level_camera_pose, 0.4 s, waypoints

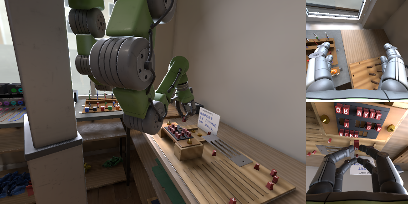R 188 254 678, 31 94 17, -50 0 87, 8, tips 18 -12 146, 18 12 146, -18 6 146, -18 -6 146. L -213 74 1229, 10 62 78, 96 -26 8, 126, tips 18 74 147, 18 -74 147, -18 -74 147, -18 74 147. Base. Camera 425, 1 27 96, 100 -5 0
R547563420531594517450500587008t500500500i500500500m500500500r500500500 L447518557510562578596474508126t500500500i500500500m500500500r500500500 B500500500

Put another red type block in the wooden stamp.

R541574417532594513463500593000t500505498i500493497m500495498r500506497
